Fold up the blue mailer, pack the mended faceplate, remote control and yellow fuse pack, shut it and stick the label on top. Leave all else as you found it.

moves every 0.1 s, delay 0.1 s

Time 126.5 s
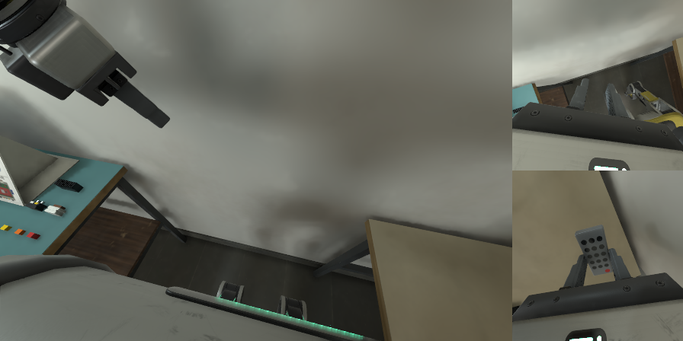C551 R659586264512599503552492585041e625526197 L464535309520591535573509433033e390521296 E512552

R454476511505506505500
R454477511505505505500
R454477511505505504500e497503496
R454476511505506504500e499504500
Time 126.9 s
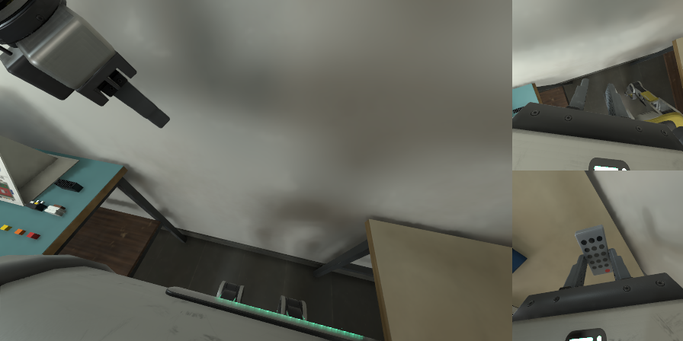C551 R640575269507599510559488580041e623526193 L464535309520591535573510433033e390521296 E512552

R453476511505506505500e501503502
R453476512505505505500e502501505
R454476512505505504500e504501509
R454476512505505504500
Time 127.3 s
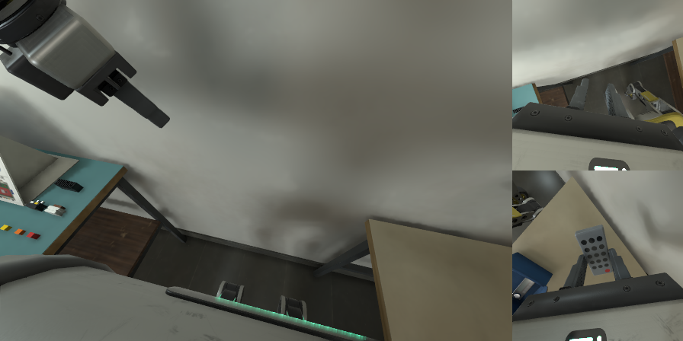C551 R620564274503598517567485573041e624527195 L464535309520591535573509433033e390521296 E512552

R454477511504505505500
R454476511504506505500
R454476511505506504500
R454475511505505504500
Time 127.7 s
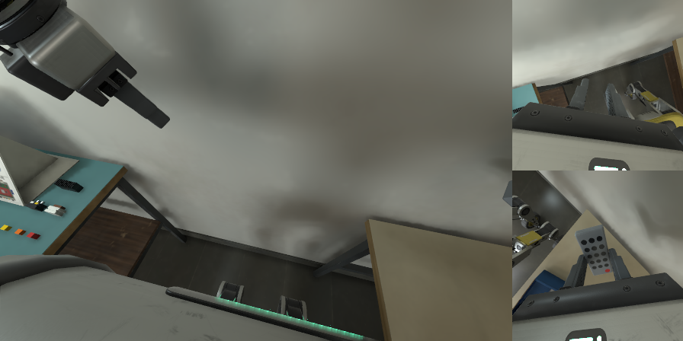C551 R603555278500597523573484567041e626526200 L464535309520591535573509433033e390521296 E512552

R454475511505505504500
R455476511505505504500
R457477511505505504500
R459477510504505504500
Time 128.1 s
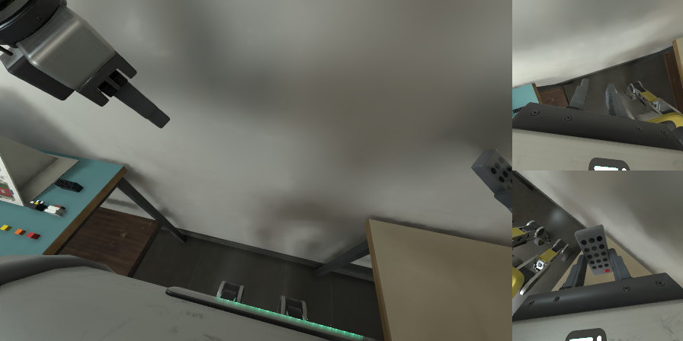C551 R583544283498595531579483559041e629522216 L464535309520591535573510433033e390521296 E512552

R460478510504505504500e497479542
R463480509504504503500
R477488505503502502500
R492496502
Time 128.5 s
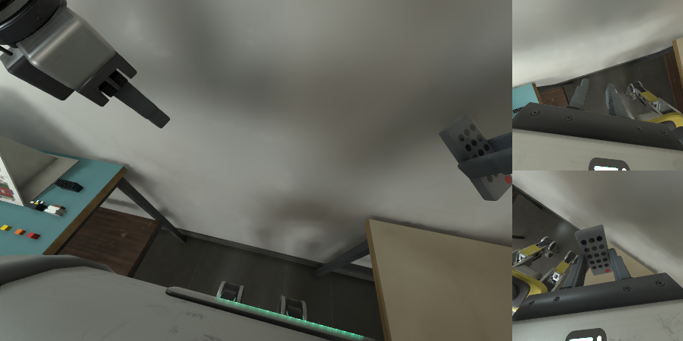C551 R566535287496593537583483553041e628512236 L464535309520591535573509433033e390521296 E512552

hold
hold
hold
hold
hold
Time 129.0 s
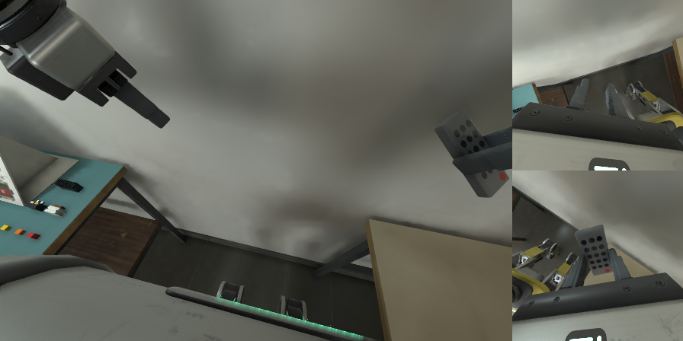C551 R566535287495593537583483553041e628512236 L464535309520591535573509433033e390521296 E512552

R501501499
hold
hold
hold
B498500497
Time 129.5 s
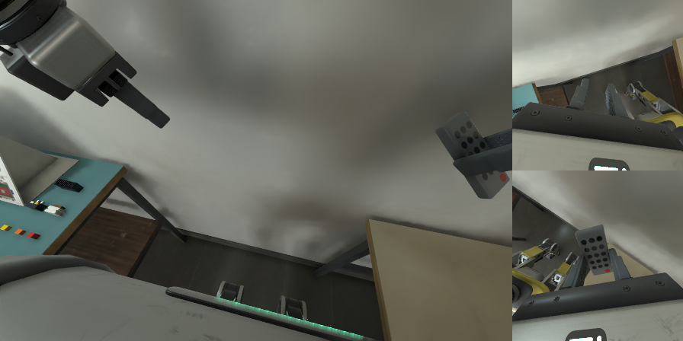C551 R566535287495593537583483553041e628513236 L464535309520591535573509433033e390521296 E512552

B493500490
B487500479
B480501467
R501499499 B474501456
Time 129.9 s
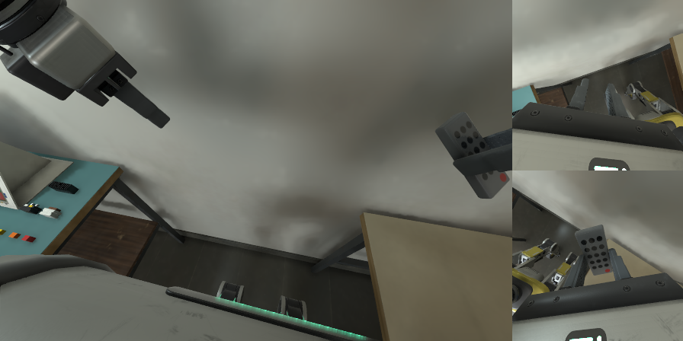C551 R566535287495593537583483553041e628513236 L464535309520591535573509433033e390521295 E512552

L501500499 B468501446
R501500498500501500500 B464502439
B460503433
B457503428
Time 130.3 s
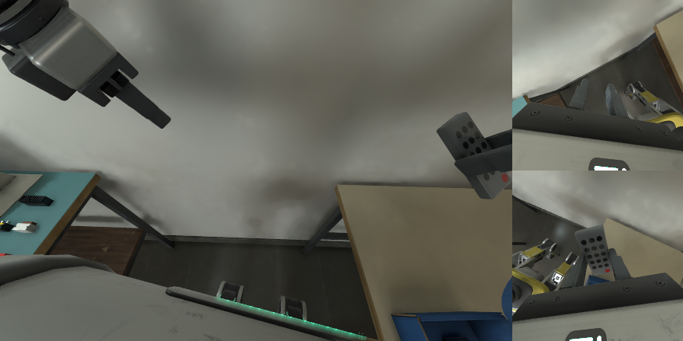C551 R567535287496593537584483552041e628513235 L464535309520591535573509433033e390521296 E512552

R499499500 B455503424
L500499500 B455503422
B455503423
B456503425
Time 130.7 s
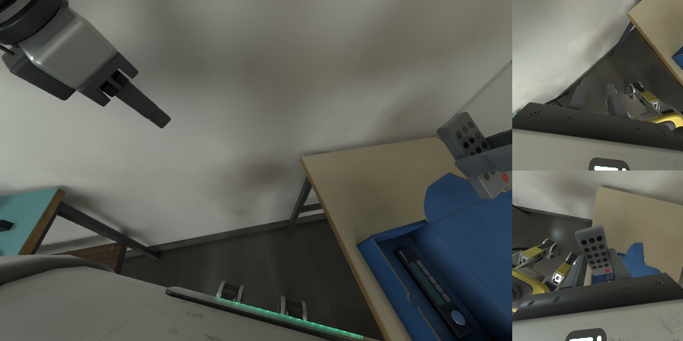C551 R567535287496593537584483552041e628513236 L464535309520591535573509433033e390521296 E512552

B458503429
B461503435
B466502442
B471501450
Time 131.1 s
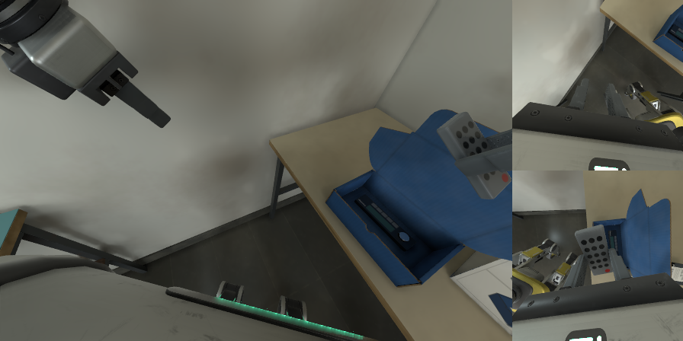C551 R567535287496593538584483552041e628513236 L464535309520591535573510433033e391521296 E512552

B476501459
B482501470
R499500501 L499501500 B489500482
L499501501 B496500493
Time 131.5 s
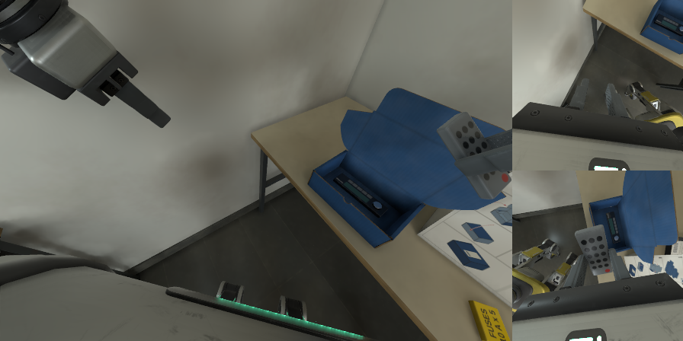C551 R567535287496593538584483552041e628513236 L464535309520591535573510433033e391521296 E512552

hold
hold
R499500500
hold
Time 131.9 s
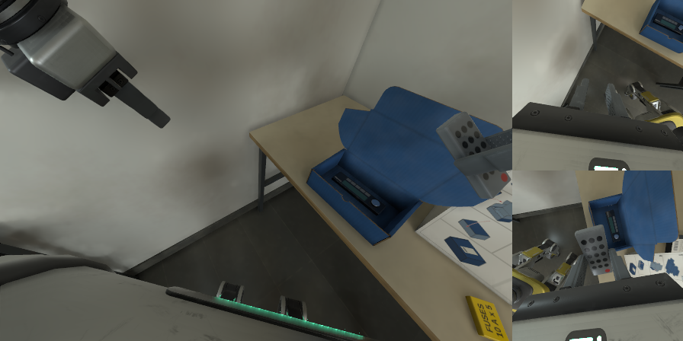C551 R566535287496593537584483552041e628513236 L464535309520591535573509433033e390521296 E512552

hold
hold
B500500497
B500500489
B501500478
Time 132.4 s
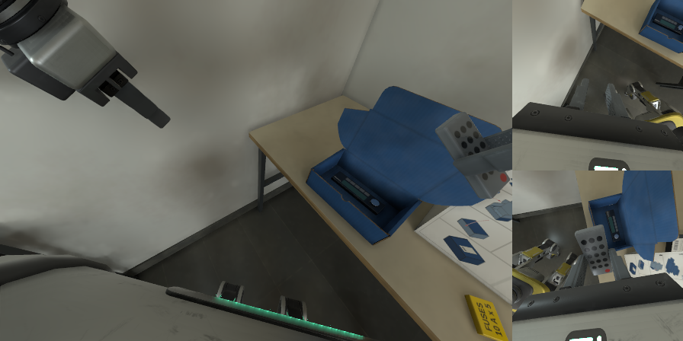C551 R566535287496593537584483552041e628513236 L464535309520591535573509433033e390521296 E512552

B501500466
R501500500 L501500500 B502500455
L501500500 B502500445
B502500437
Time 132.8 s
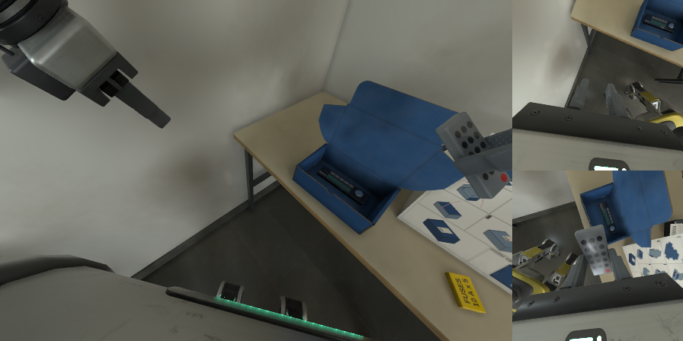C551 R566535287496593537584483552041e628513236 L464535309520591535573509433033e391521296 E512552

R500500499 B502500431
B502500427
B502500424
B502500424
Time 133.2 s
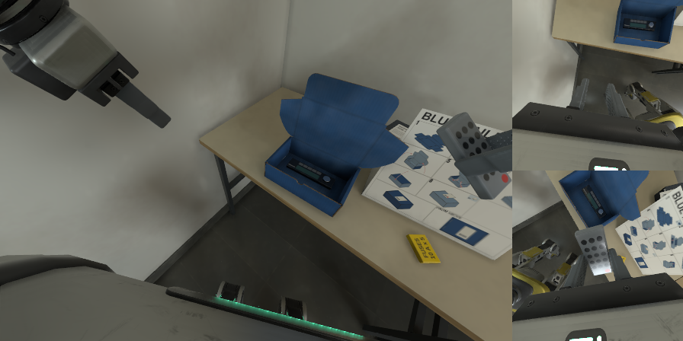C551 R566535287496593537584483552041e627513239 L464535309520591535573509433033e388521293 E512552

L501500500 B503500425
B503499428
B502499432
B501500439
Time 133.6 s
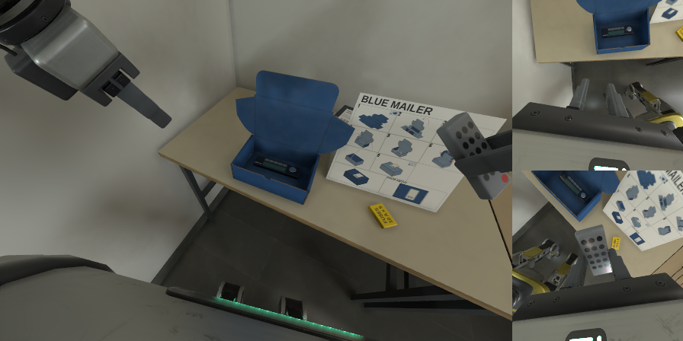C551 R566535287496593537584483552041e628513236 L464535309520592535573509433033e391521296 E512552

B501500448
L498500500 B502500458
R500500501 B501500468
B501500479
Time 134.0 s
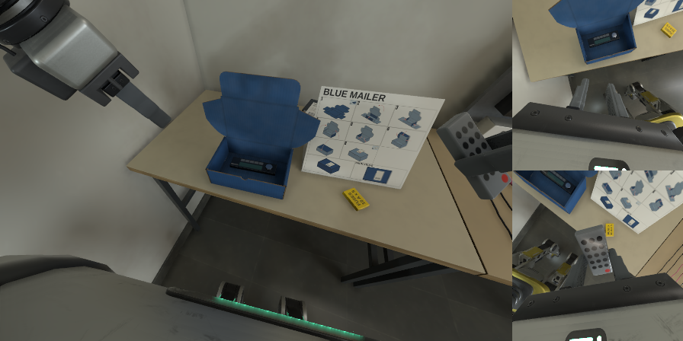C551 R566535287496593537584483552041e628513236 L464535309520591535573509433033e390521296 E512552

B500500491
R499500501 L499500500
hold
hold
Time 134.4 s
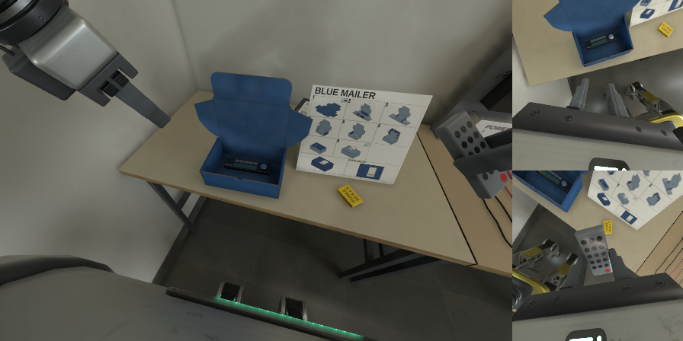C551 R566535287496593537584483552041e628513236 L464535309520591535573509433033e390521296 E512552

hold
R489511508497496498500
R477522517494492497500
R470528523493490496500
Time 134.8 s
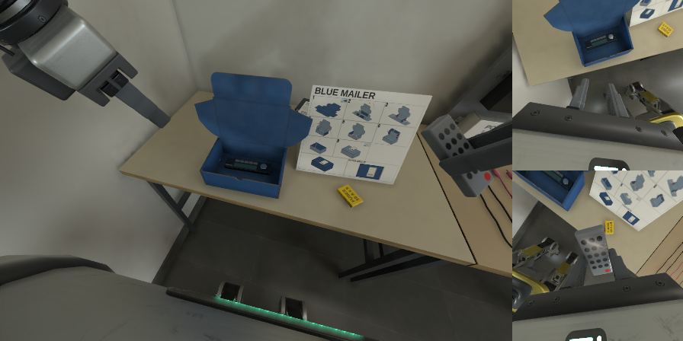C551 R563538289496594534581483556041e627512240 L464535309520591535573510433033e390521296 E512552

R468529523493490496500
R467531523493489495500
R466532525493489495500
R466532526492489495500e469506545
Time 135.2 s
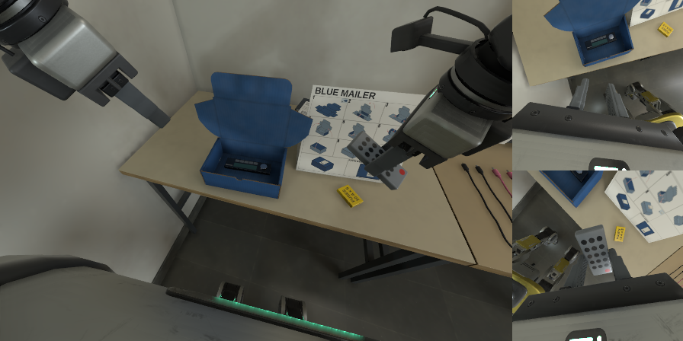C551 R549552300498597522570485570041e618512262 L464535309520591535573510433033e390521296 E512552

R466532526492488495500e466506541
R466532525493488495500
R466532526493488496500
R466532526492488496500
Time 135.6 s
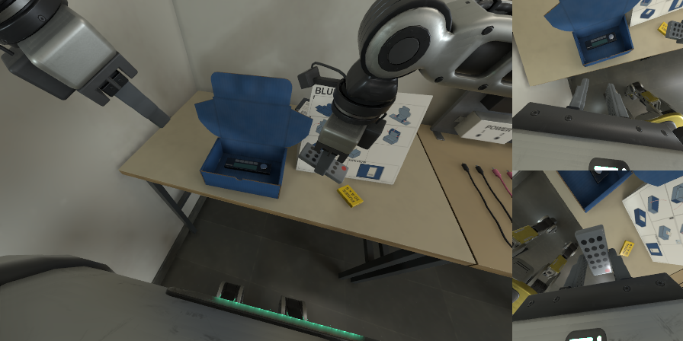C551 R533568312504600509554491584041e599517284 L464535309520591535573510433033e390521296 E512552

R466532526492489495500
R467532526493489495500
R467531526493488496500
R468530526493489496500
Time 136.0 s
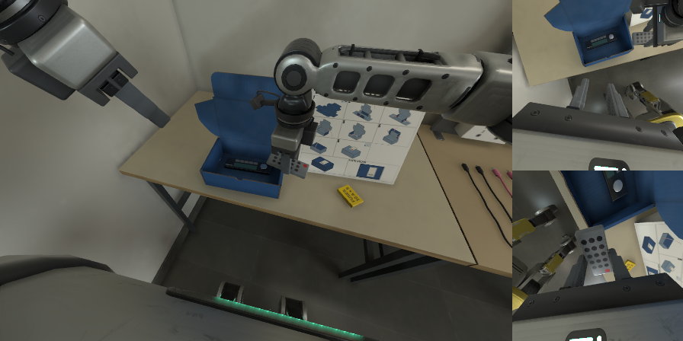C551 R520580322510600498540497592041e583522293 L464535309520591535573510433033e390521296 E512552

R470529525493489495500
R472526523494490496500
R476523519495492497500
R486513512497495498500
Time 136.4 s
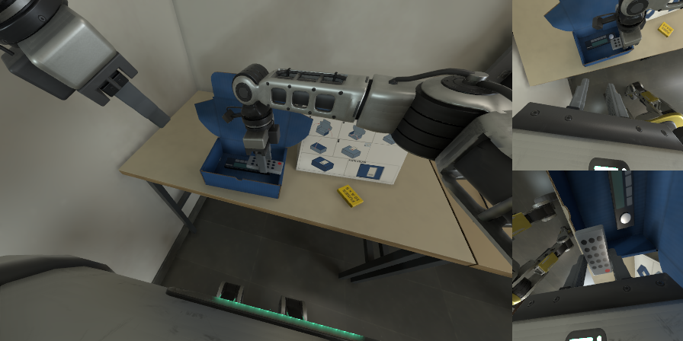C551 R506593333518598489525507597041e555531298 L464535309520591535573510433033e390521296 E512552

R495504505
hold
hold
R500511501
